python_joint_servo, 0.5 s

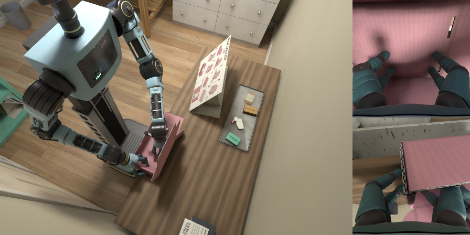R joints -33 10 -2 114 14 -49 -86, 347 -225 34, 50 14 -86, -1 99 15, 32, tips 19 -23 130, 19 26 131, -19 21 131, -19 -20 130. L joints 34 -8 -71 56 29 -77 -29, 381 -74 16, 1 0 -100, 1 100 0, 79, tips 18 47 131, 19 -48 131, -19 -44 131, -19 45 131. Torso joints 857. Base. Camera 609 -398 1113, -19 43 -89, 91 41 0
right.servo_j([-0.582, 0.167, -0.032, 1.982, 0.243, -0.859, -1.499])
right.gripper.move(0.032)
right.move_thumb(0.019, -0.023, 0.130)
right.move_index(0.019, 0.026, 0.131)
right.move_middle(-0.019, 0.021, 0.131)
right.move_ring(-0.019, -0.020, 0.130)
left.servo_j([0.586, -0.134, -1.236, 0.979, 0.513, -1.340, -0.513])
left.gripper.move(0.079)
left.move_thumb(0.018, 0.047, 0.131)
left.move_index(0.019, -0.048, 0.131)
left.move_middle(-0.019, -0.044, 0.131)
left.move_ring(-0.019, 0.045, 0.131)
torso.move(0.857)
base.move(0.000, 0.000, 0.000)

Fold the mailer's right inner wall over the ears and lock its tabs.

right.servo_j([-0.580, 0.087, -0.065, 1.989, -0.022, -0.881, -1.457])
right.gripper.move(0.000)
right.move_thumb(0.019, 0.001, 0.121)
right.move_index(0.019, -0.011, 0.113)
right.move_middle(-0.019, -0.015, 0.112)
right.move_ring(-0.019, 0.014, 0.112)
left.servo_j([0.581, -0.145, -1.235, 0.929, 0.520, -1.310, -0.528])
left.gripper.move(0.064)
left.move_thumb(0.018, 0.045, 0.131)
left.move_index(0.019, -0.045, 0.131)
left.move_middle(-0.019, -0.045, 0.131)
left.move_ring(-0.019, 0.045, 0.132)
torso.move(0.856)
